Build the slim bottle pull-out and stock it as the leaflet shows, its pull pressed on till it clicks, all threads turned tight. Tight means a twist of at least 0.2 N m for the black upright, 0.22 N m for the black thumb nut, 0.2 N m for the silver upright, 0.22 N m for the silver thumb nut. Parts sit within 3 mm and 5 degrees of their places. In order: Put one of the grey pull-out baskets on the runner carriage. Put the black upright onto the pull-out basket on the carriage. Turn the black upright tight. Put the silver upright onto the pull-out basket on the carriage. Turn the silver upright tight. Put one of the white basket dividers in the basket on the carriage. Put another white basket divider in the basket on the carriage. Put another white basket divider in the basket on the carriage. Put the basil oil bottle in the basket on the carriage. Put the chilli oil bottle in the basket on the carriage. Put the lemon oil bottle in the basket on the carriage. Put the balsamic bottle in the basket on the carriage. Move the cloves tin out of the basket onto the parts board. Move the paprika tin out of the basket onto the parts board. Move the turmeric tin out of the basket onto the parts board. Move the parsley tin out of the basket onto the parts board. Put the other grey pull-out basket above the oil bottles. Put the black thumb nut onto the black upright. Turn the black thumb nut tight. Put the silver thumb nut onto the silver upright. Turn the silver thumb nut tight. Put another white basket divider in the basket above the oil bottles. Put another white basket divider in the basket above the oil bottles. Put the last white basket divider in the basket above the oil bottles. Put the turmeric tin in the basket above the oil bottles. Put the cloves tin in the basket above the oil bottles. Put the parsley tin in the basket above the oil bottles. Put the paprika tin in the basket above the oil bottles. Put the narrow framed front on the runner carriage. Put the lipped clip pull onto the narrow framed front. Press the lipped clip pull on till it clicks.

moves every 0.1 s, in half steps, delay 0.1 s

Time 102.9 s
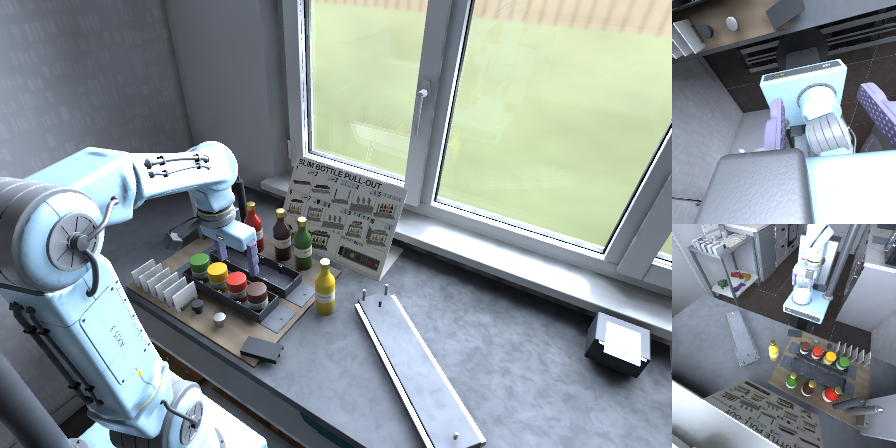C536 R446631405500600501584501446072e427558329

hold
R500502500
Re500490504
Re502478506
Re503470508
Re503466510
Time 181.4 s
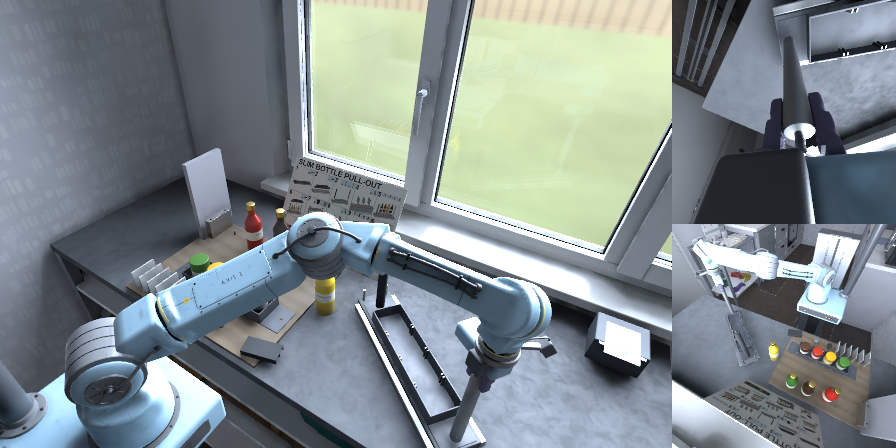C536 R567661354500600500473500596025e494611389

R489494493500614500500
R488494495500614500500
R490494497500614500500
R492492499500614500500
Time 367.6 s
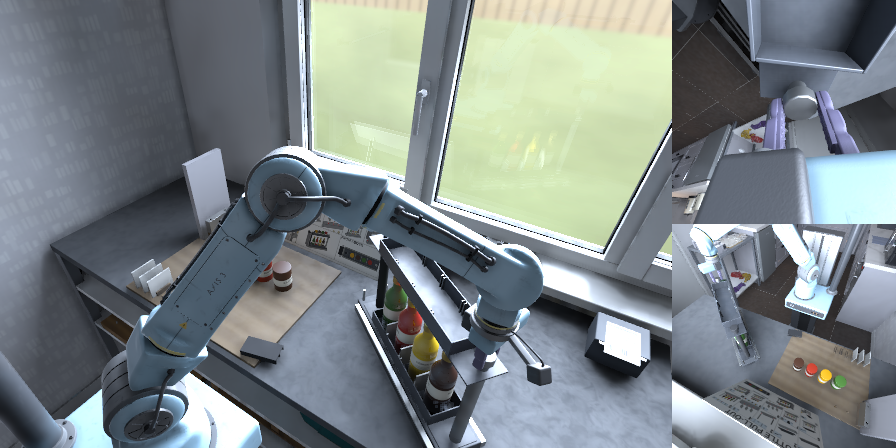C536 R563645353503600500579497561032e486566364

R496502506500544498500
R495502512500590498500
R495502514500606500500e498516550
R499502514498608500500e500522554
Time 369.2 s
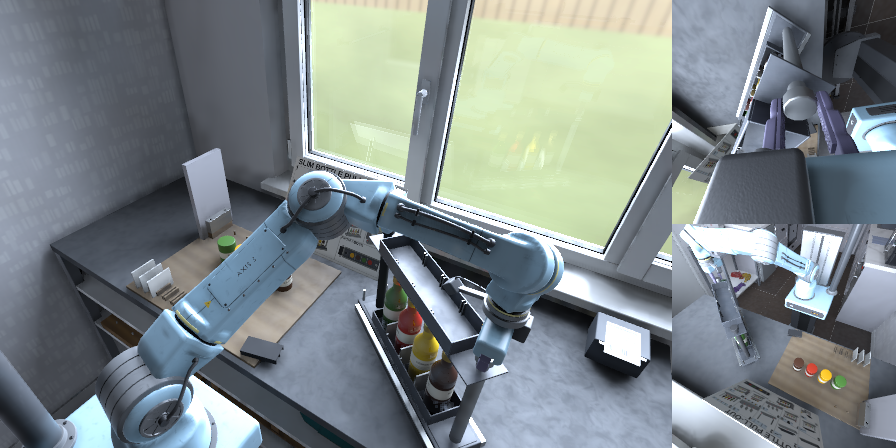C536 R568645360497600500448498415032e495592393

R509498483498608502500e527550508
R508496481498608502500e526548506
R504496480498608502500e524550506
R502496480498608502500e524550504
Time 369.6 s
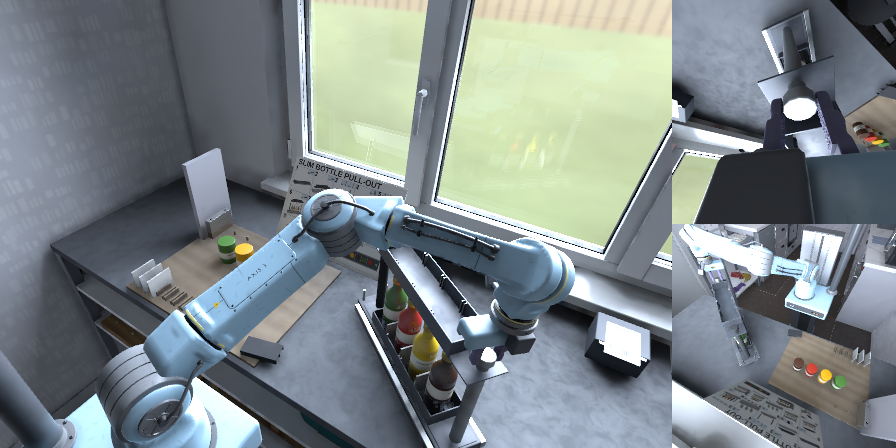C536 R570645357498600503400498490032e501603396

R498496480498608502500e522548502
R495494482498600502500e518544501
R497494488498562502500
hold
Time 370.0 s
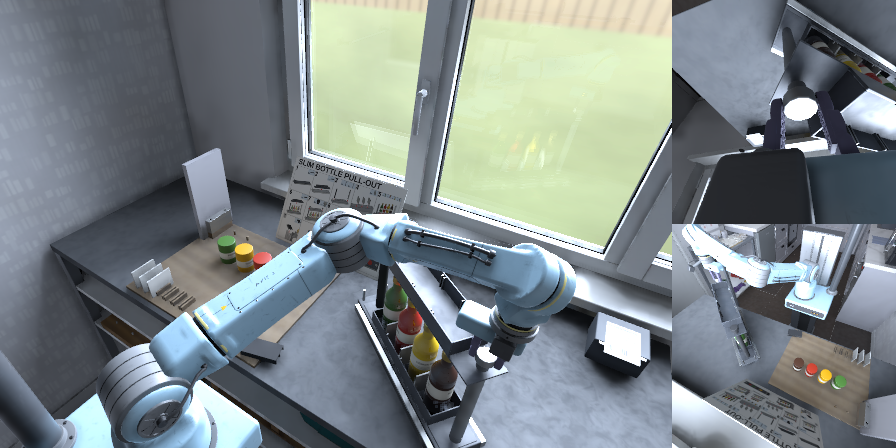C536 R570645354499600503420497560032e505614397

hold
R500494496500502500500
hold
hold
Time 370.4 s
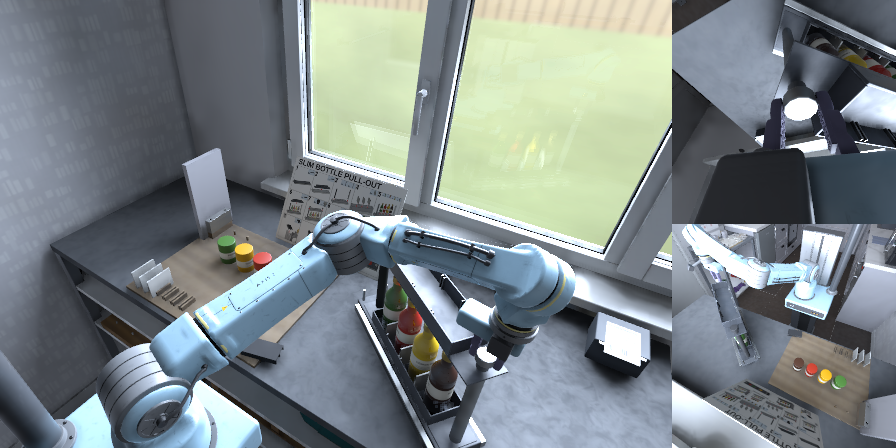C536 R569645354499600503423497564032e505615397

R500494496500500502510
R500494496500500502509
R500494496500500500500
hold
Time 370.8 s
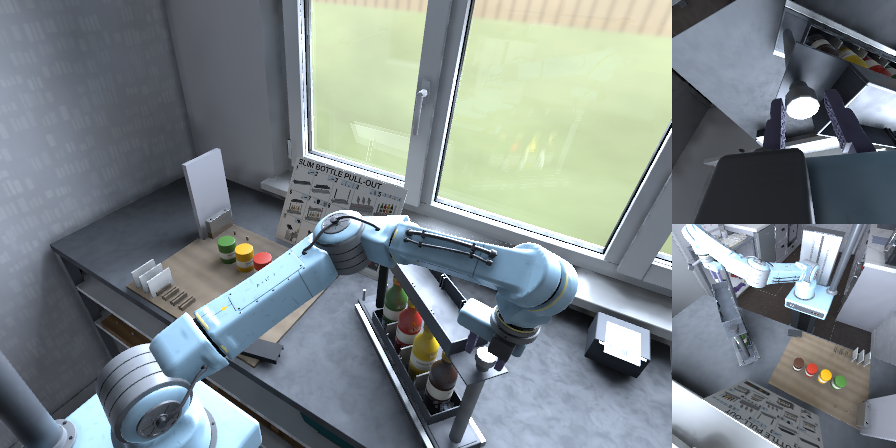C536 R569645353499600503423497564041e506615397

hold
R502502498
R506502496500492500500
R508500503500454500500
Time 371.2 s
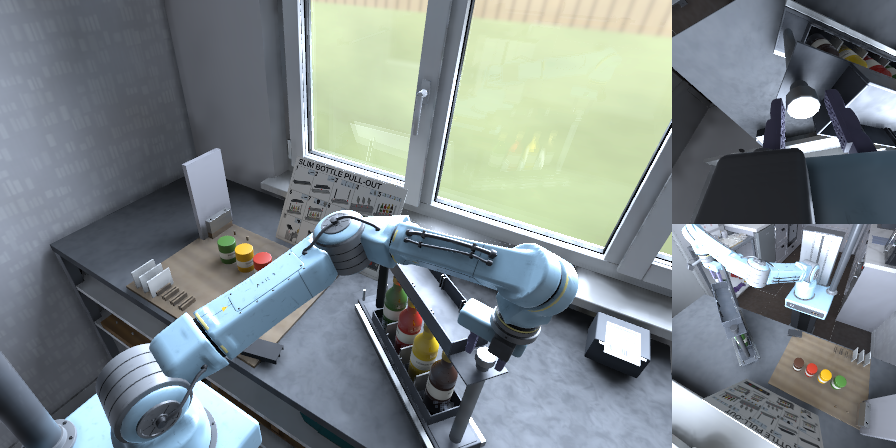C536 R570645353499600503423497564041e506615397

R507500513500414500500
R505500518500396500500e482454495
R503500518500390500500e480454494
R499500518500390500500e478454494
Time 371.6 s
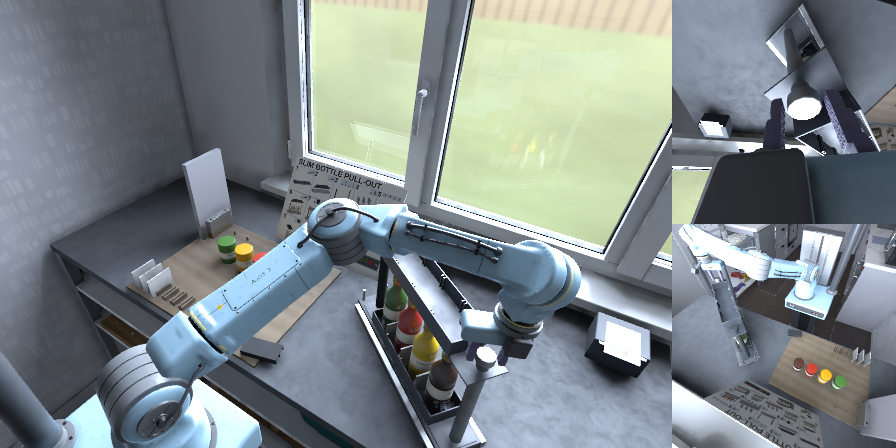C536 R571645356497600502400497504041e503607395

R495498518500394500500e476454496
R491500517500392500500e474452494
R487500513498392500500e472450494
R485500511498392500500e471450490
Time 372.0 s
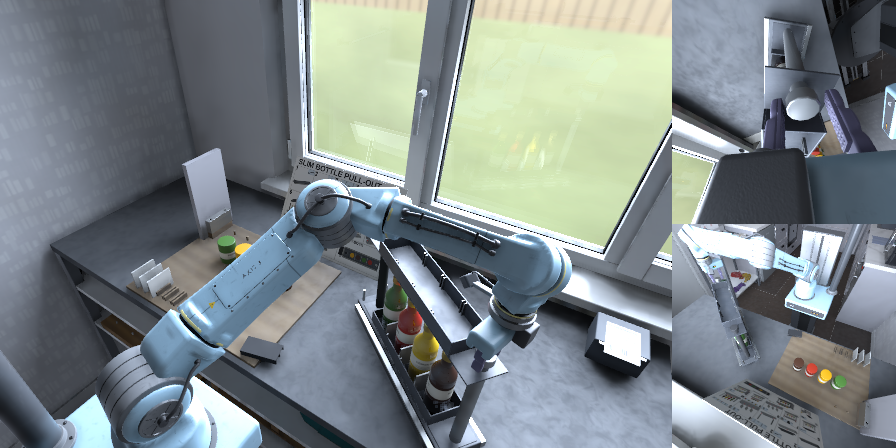C536 R570645359497600500422498437041e498597394

R483500509500392500500e471450486
R482500503500392502500e471450482
R482500501500392500500e472450476
R482500499500392500500e472450470
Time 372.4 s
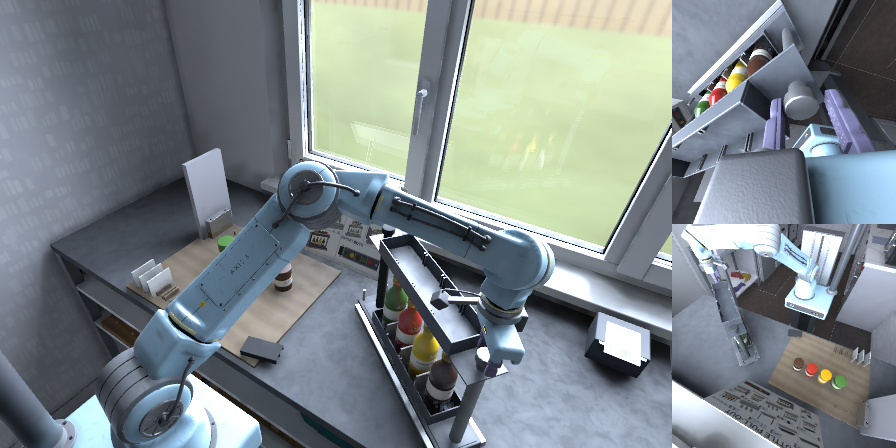C536 R566645361498600497505497400041e492586391

R484500495500394500500e477452466
R487500491500392500500e479454460
R487500487500394500500e481458456
R489500485500394500500e486464453
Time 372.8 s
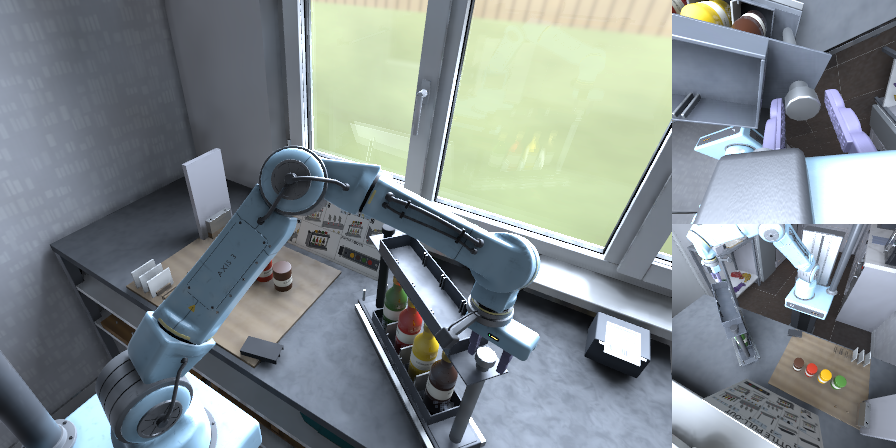C536 R563645359501600497577497436041e486575383

R493500483500392500500e490468449
R497500484502392500500e494472447
R501498484502390500500e498478448
R505500484500392500500e504484450
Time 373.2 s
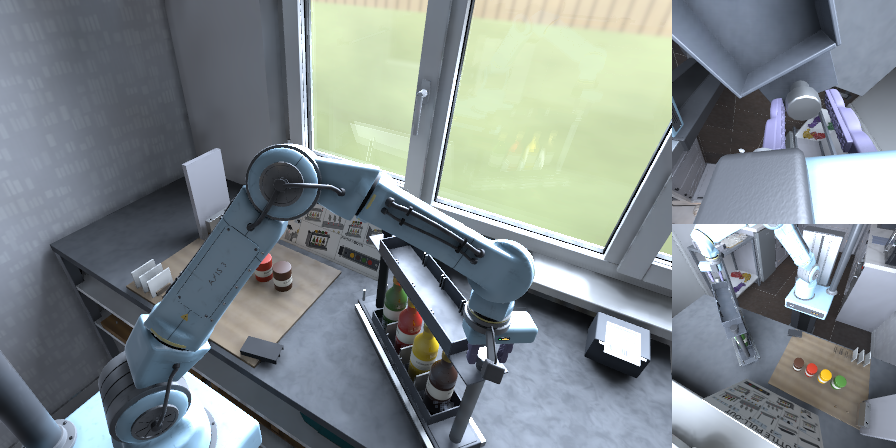C536 R562645356503600499599497513041e484568372

R507500485500400500500e506490454
R509498493500438500500e506494470
R506498500e505498486
R504500504500496500500
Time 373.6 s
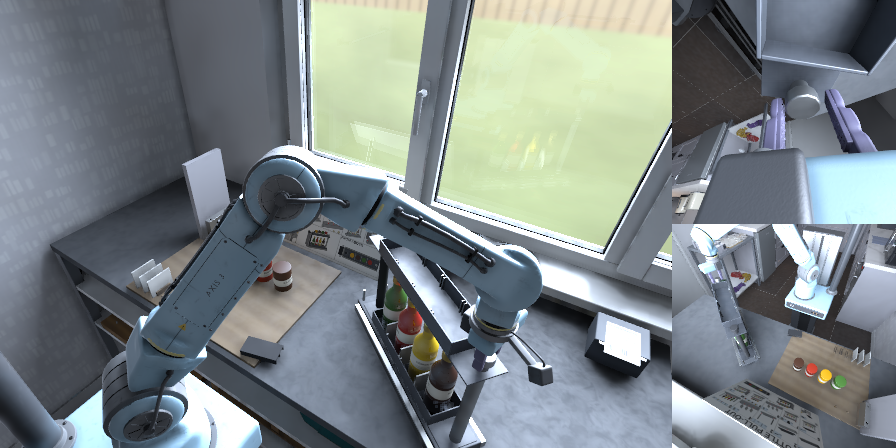C536 R563645353503600500575497566041e485566363

hold
hold
R500502502502502500460
hold
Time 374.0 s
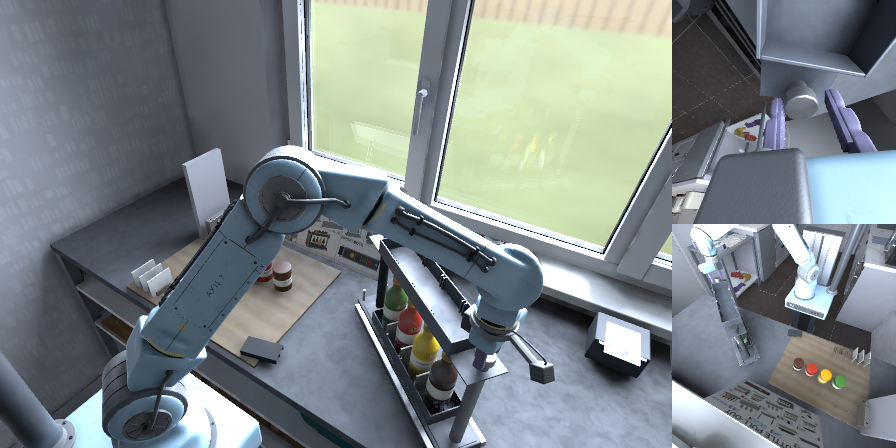C536 R563645353503600500575497566041e485565362

hold
hold
hold
hold
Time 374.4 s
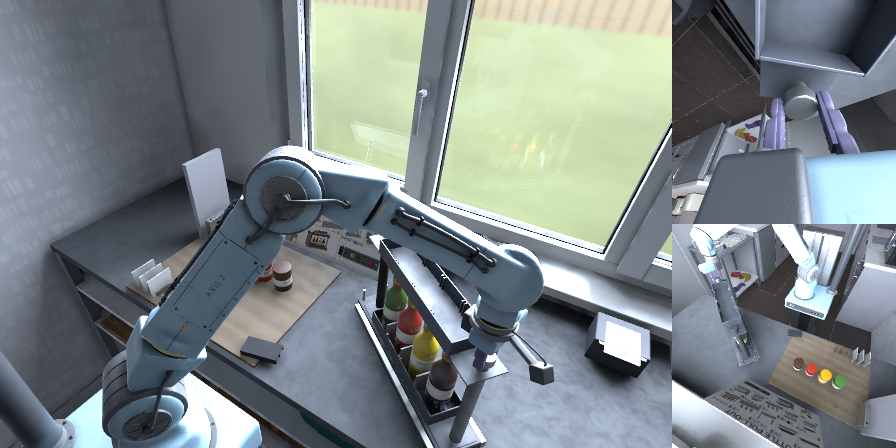C536 R563645353503600501575497566032e485565362

R500502502500508500500
R498502506500544500500
R495502510498584500500
R495502514498604500500
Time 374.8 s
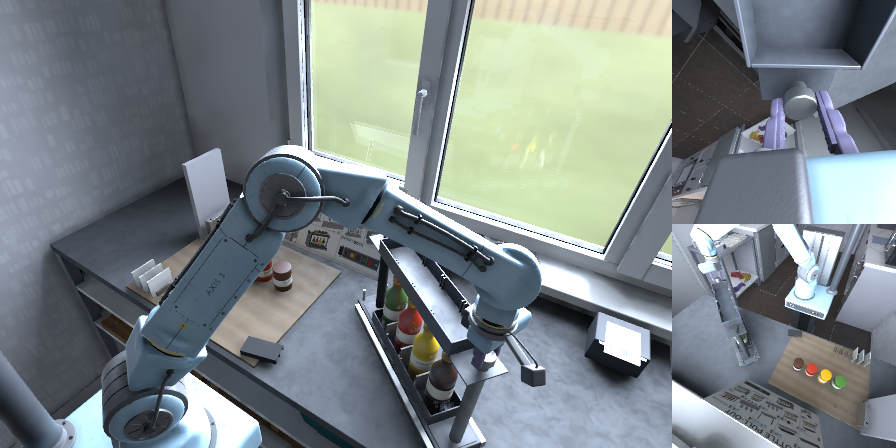C536 R563645354503600500588497547032e485566364

R497502514498612500500e500520554
R501502514498612500500e503528558
R505502514498614500500e510532555
R507502513500614500500e514536551
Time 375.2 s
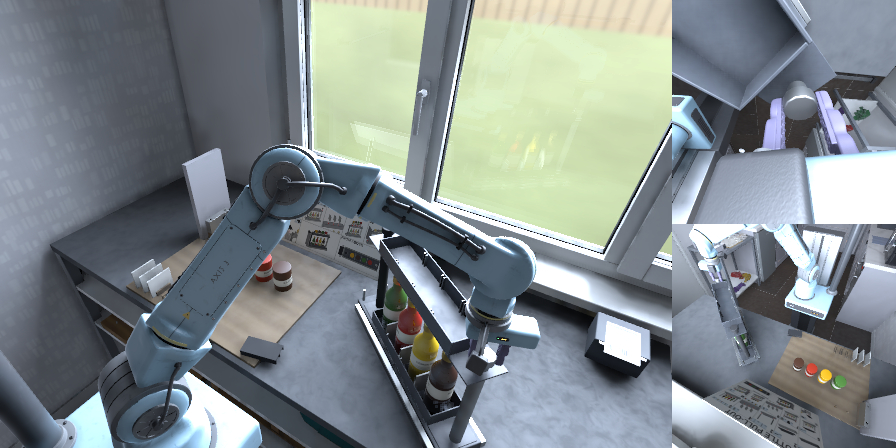C536 R563645357502600498594497467032e485569374

R509500509500614500500e516540549
R511500507498612500500e520544546
R514500503498612500500e525546540
R516500501500614500500e527550534
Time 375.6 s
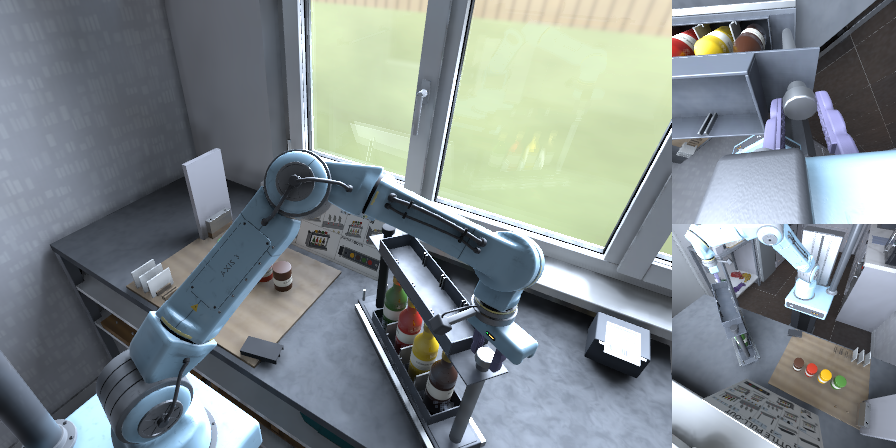C536 R565645360500600497537497407032e488577385

R516500497498612500500e528552530
R517500493498612500500e530552524
R515498491500610500500e531552519
R513498487498612500500e529554516
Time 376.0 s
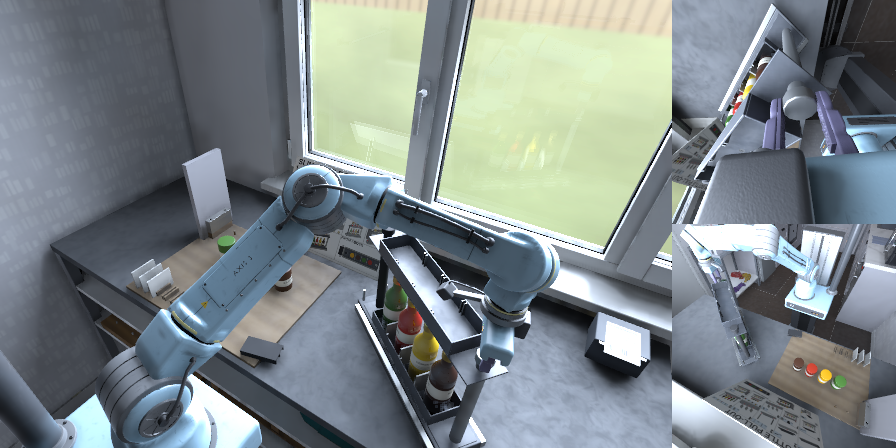C536 R568645360497600499455498411032e494588391

R511498485498612500500e529552512
R509498483498612500500e527550510
R505498482498610500500e525548508
R504498480498610500500e523550508
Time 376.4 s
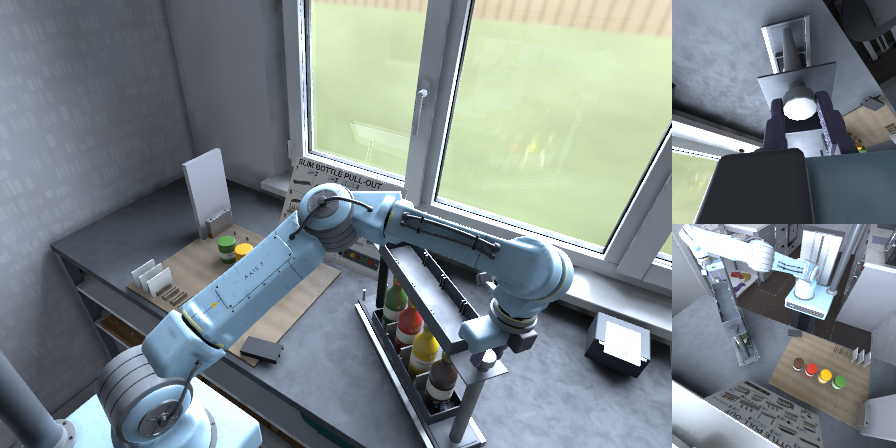C536 R570645358497600502403497475032e499599395

R500496480498612500500e526552506
R497496482500610500500e522550506
R493496483500606500500e518548505
R495496488500570500500
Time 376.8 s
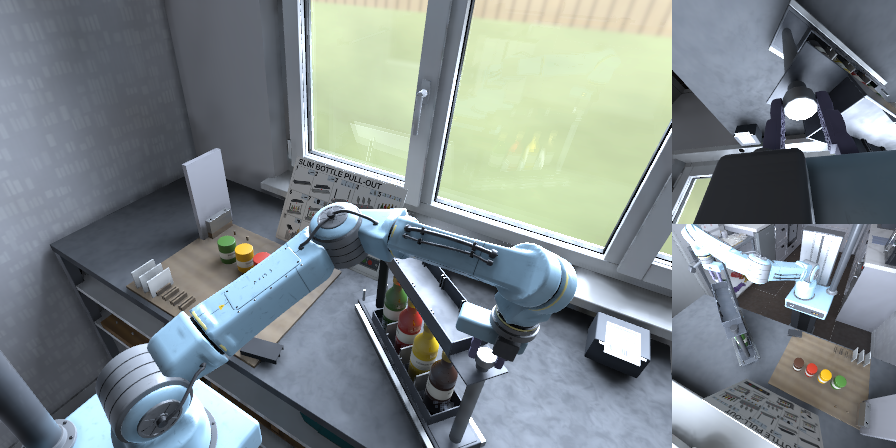C536 R570645354499600503416497554032e504611397

R498496494500526500500
R500496496500506500500
hold
R502496496500500500510
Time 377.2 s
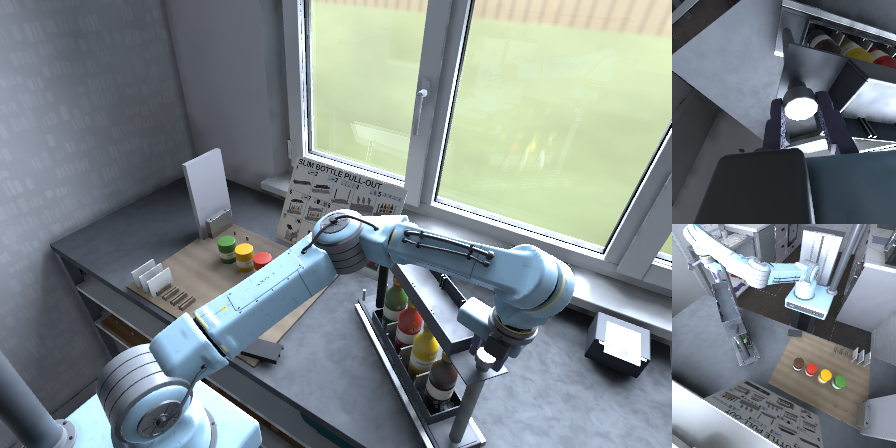C536 R569646354500600503430497571032e505615398

R502496496500500500509
hold
hold
hold
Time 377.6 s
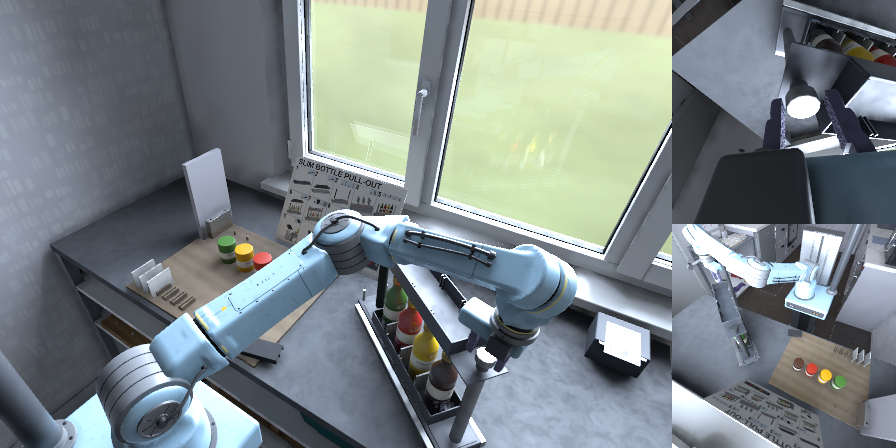C536 R569645353500600503430497571041e505615397

R500500498
R502500496500494500500
R508500503500456500500
R509500511500412502500
R507500517500390500500e483452493
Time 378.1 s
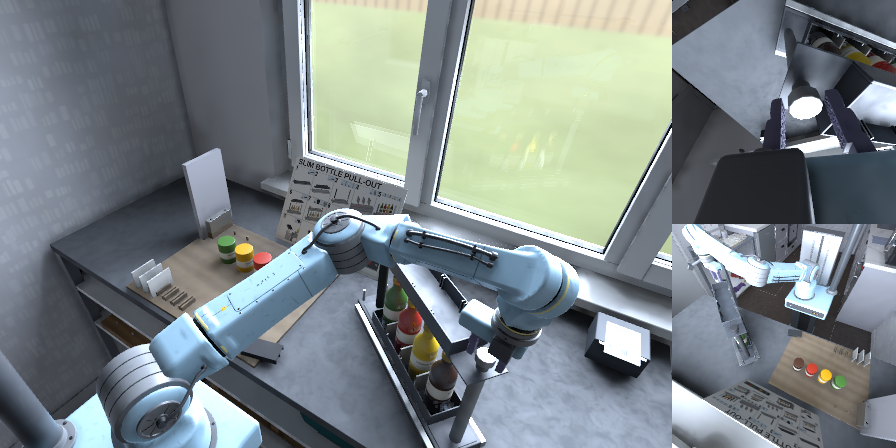C536 R570645353499600503421497561041e505613396

R505500518500386500500e480454494
R500500520500386500500e478452494
R495500518500386500500e474450494
R491500517500386500500e473450492
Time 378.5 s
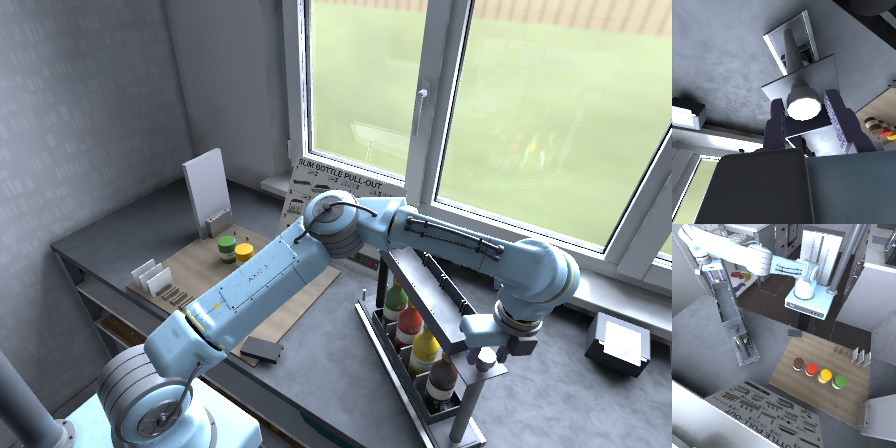C536 R571645357497600502402497480041e501602394

R489500515500386500500e471450490
R485500511500388500500e471450488
R483500509500386500500e469448485
R481500507500388500500e470448479
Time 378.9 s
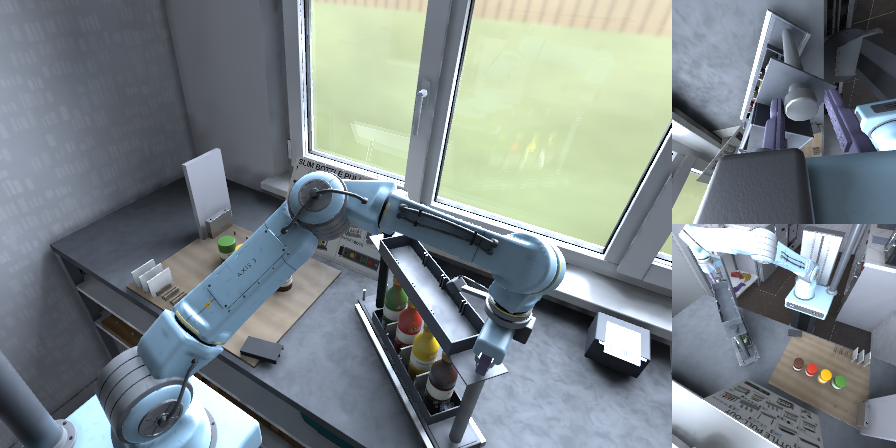C536 R569645360497600499453498412041e495590392

R482500501500388500500e470448474
R482500497500386500500e472450468
R483500493500384500500e475450462
R485500491500386500500e477454456
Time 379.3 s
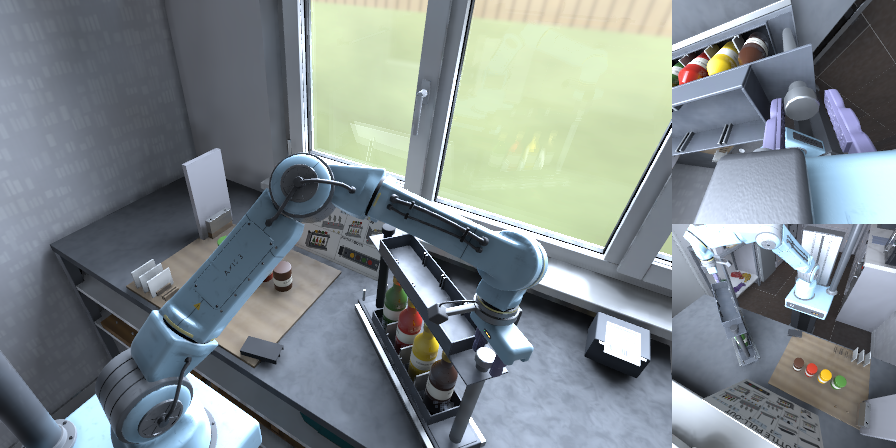C536 R565645360499600497537498407041e489579386

R487500487500386500500e482458452
R491500483500386500500e486464449
R495498484500388500500e492470447
R497500482500390500500e496476448
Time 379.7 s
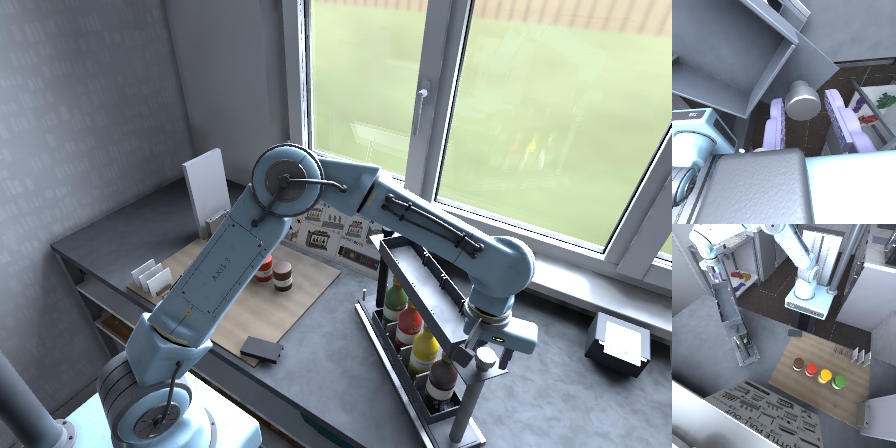C536 R562645357502600497595497469041e485570375

R501500482502390500500e500482450
R505500484502392500500e504488452
R511498487500392500500e508492454
R511498493500424500500e509496467
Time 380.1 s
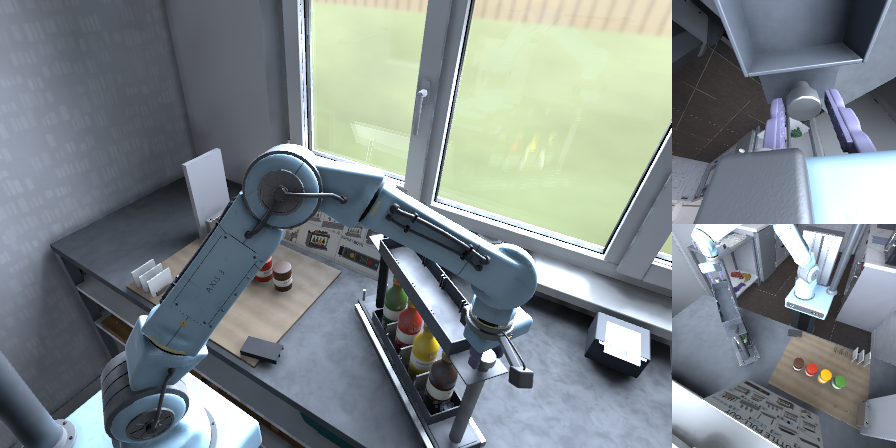C536 R562645354503600500586497550041e485566364

R506500500502470500500e505500482
hold
R502500502500500500500
R502500502
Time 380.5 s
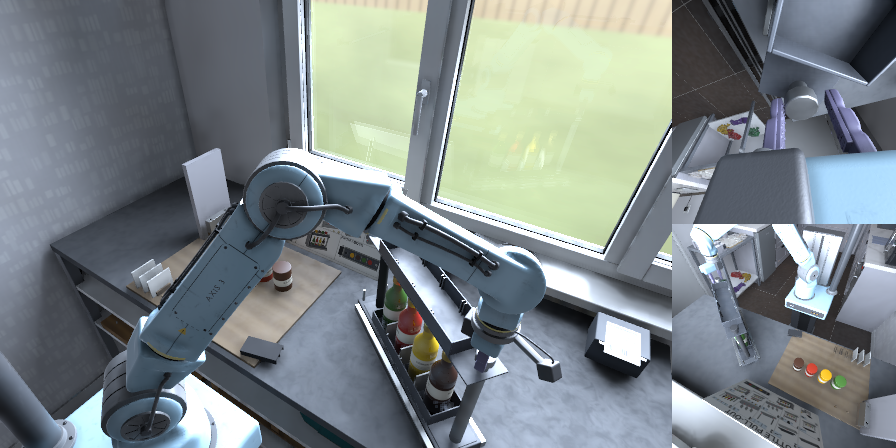C536 R564645353503600501564497576041e486565360

hold
R502500502500502500460
hold
hold
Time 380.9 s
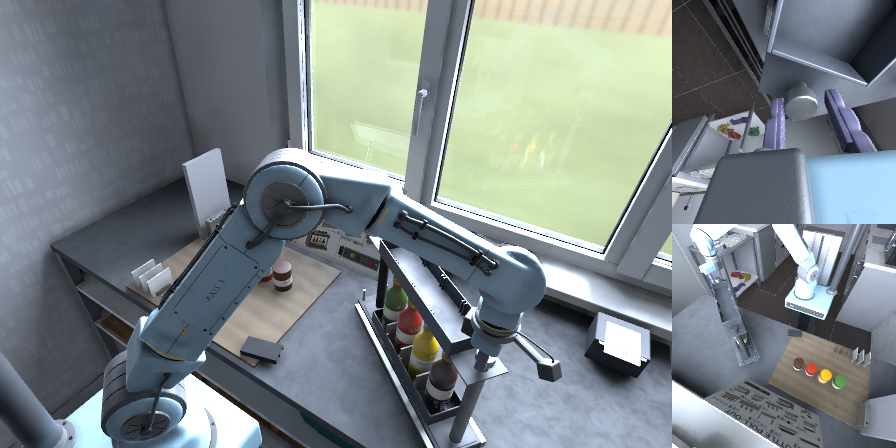C536 R564645353503600501564498576039e486565360

hold
hold
hold
hold
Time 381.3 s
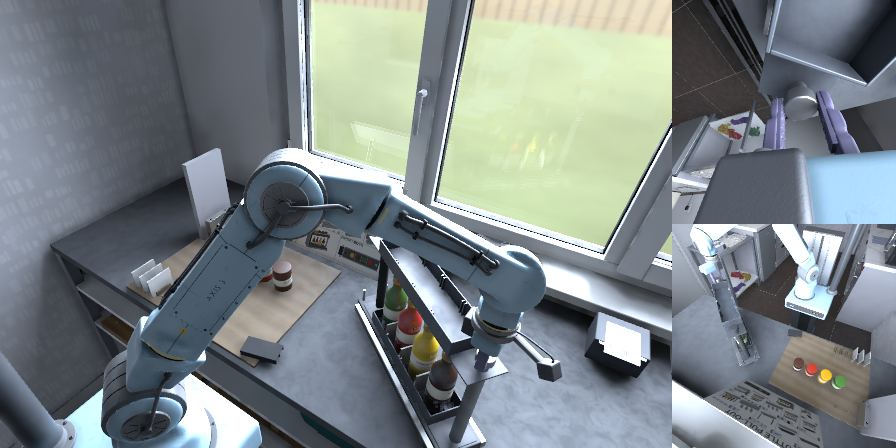C536 R564645353503600501565498576032e486565360

R498500504500534500500
R493500509500578500500
R493500511500604500500
R495502514500608498500
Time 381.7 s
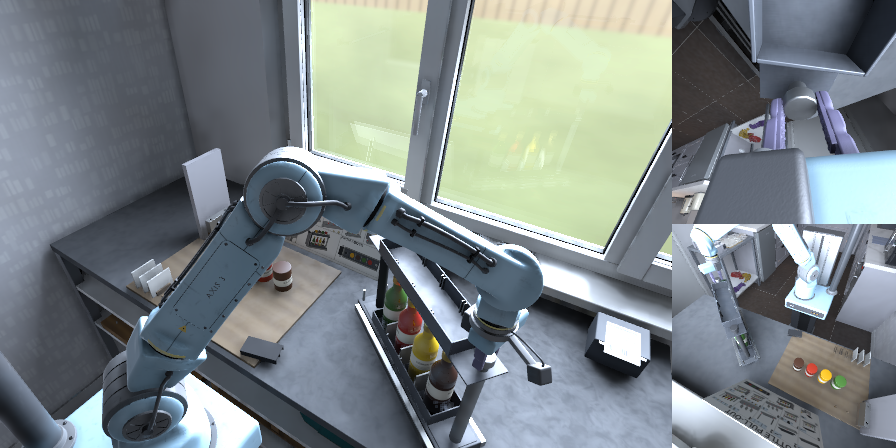C536 R563645354503600500583498555032e485566363

R499500514498612500500e498516552
R501500514498612500500e503524556
R505500514498614500500e506528555
R509500513498616500500e512534551
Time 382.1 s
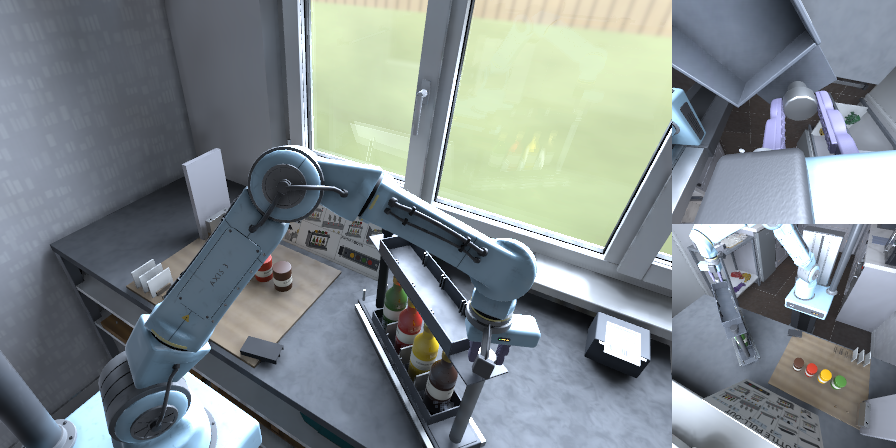C536 R563645357502600498597497475032e485569373

R511500509498614500500e516538549
R513500507498614500500e518542546
R514500503498614500500e523546542
R516500499498614500500e525550538
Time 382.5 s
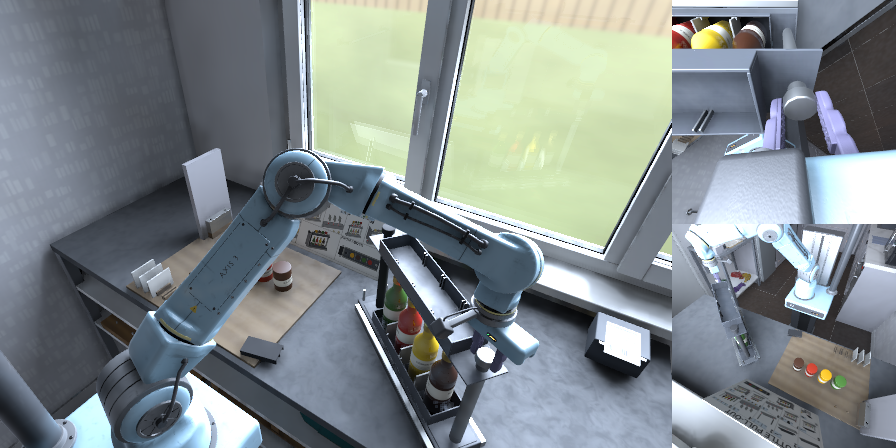C536 R565645360499600497543498410032e488577384

R516500495498614500500e528552530
R517498493498616500500e528552526
R515498489498614500500e528552520
R513498485498616502500e529552516
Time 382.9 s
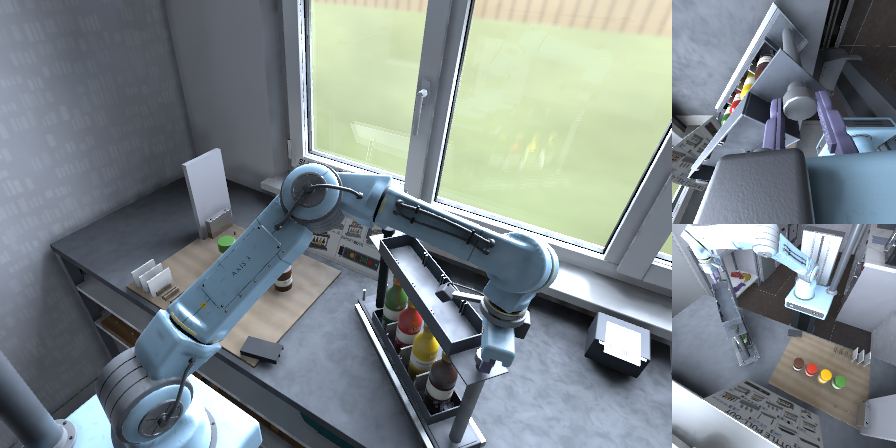C536 R568645360498600499458498409032e494588391

R511498483498616502500e527552514
R507498483498614502500e527552512
R504498480498614502500e525552510
R502496480498614502500e523550508
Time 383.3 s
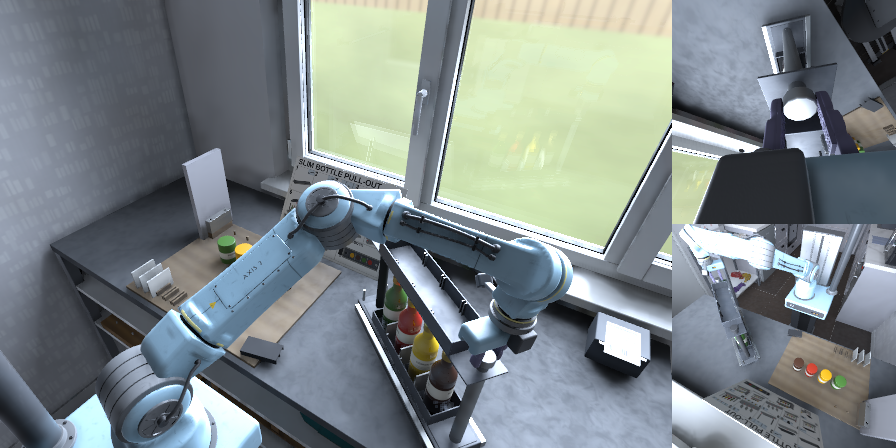C536 R570646358497600502403498474032e499599394

R498496480498616502500e521550508
R493496481500614502500e520548506
R495496486500590502500e516540503
R499496492500542500500
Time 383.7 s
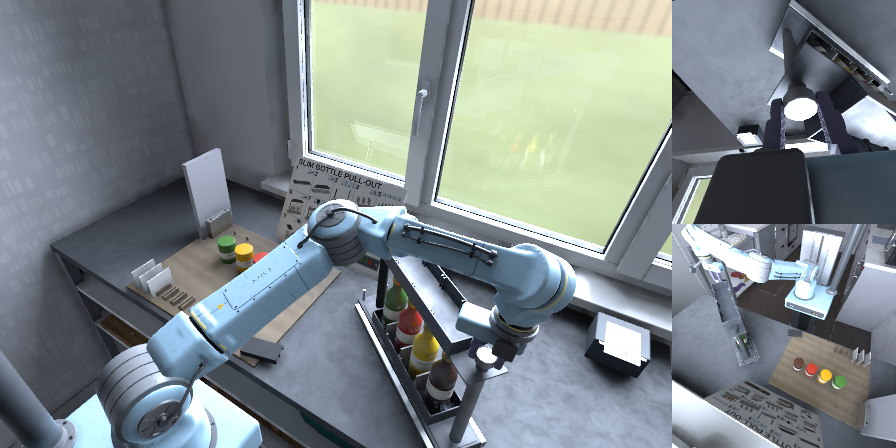C536 R570646355499600503412498548032e504611397

hold
hold
R502496496500500500510
R502496496500500500509
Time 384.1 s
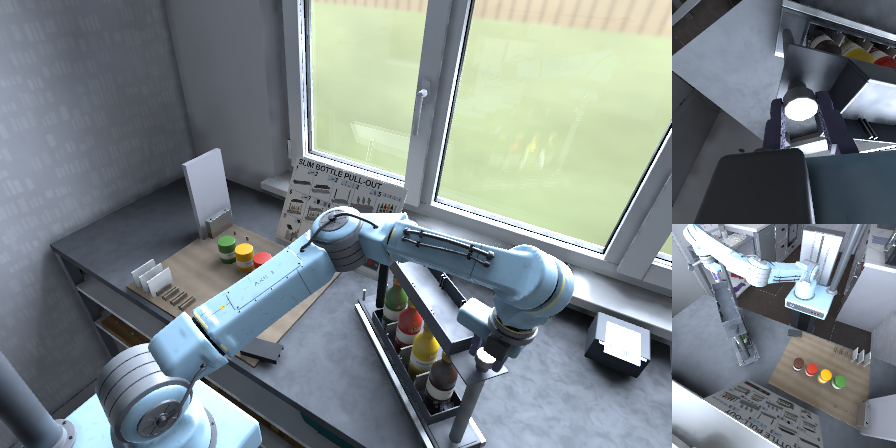C536 R569646354499600503430498571032e505613398

R500496496
hold
hold
R502500498
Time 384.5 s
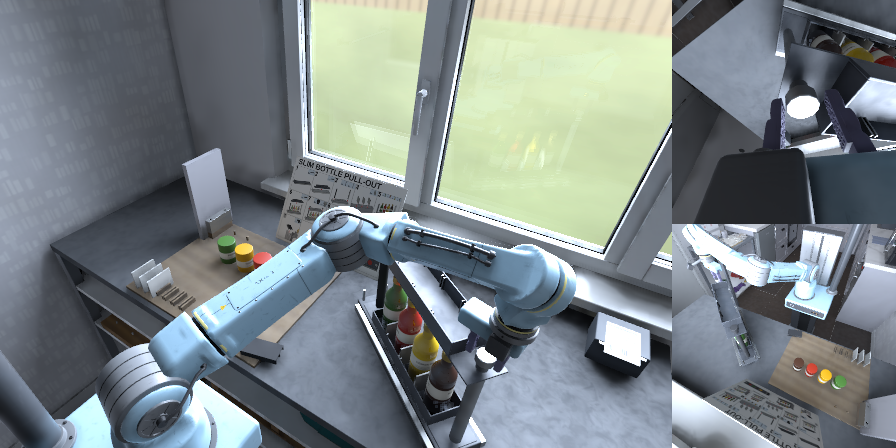C536 R569645353500600503430498571041e505613397

R504500496500492500500
R508502503500450500500
R509502511500408500500
R507500517500388500500e483450489
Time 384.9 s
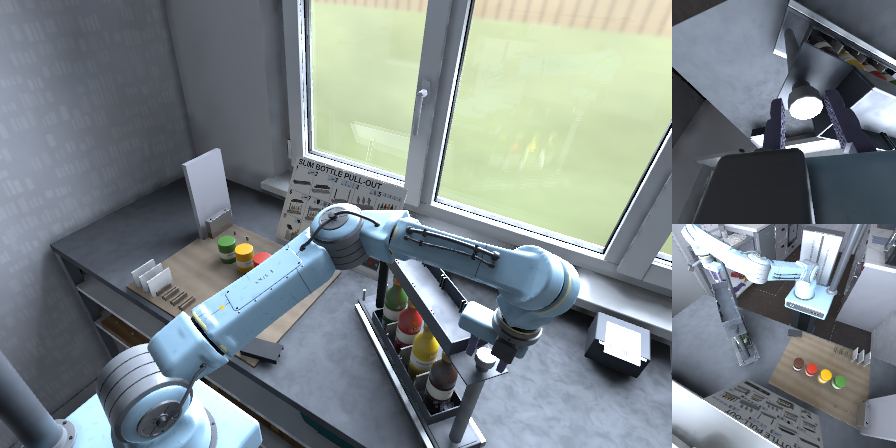C536 R570645353499600503419498559041e504611396

R503500518500384502500e483452489
R500500520500386502500e479452490
R496500520500386500500e475450490
R491500517500386500500e473452490
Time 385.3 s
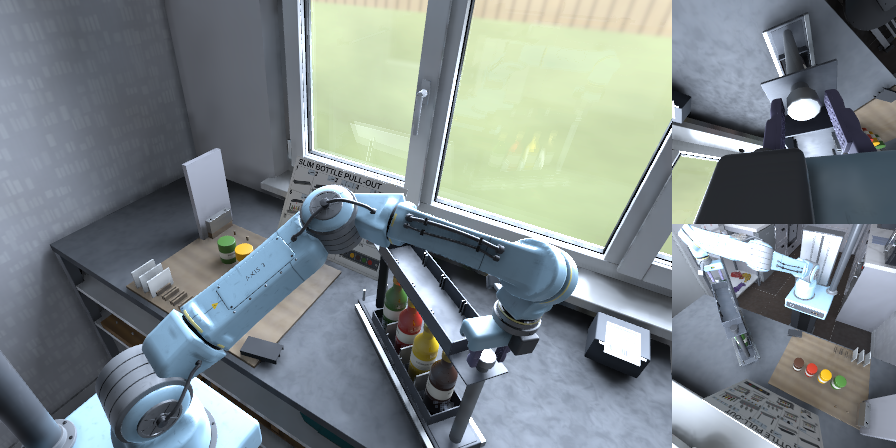C536 R571645358497600501406497467041e500600394

R487500515500384500500e471450488
R485500511500384500500e471448486
R483500509500386500500e471450482
R482500505500388500500e472450478
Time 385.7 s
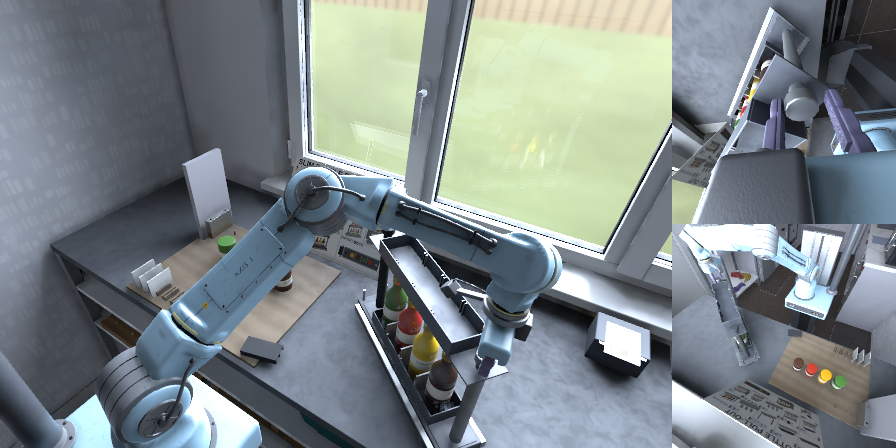C536 R568645360498600498465497406041e494588391

R480500500500386500500e472450472
R480500496500384500500e473450466
R483500493500384500500e477454460
R485498489500386500500
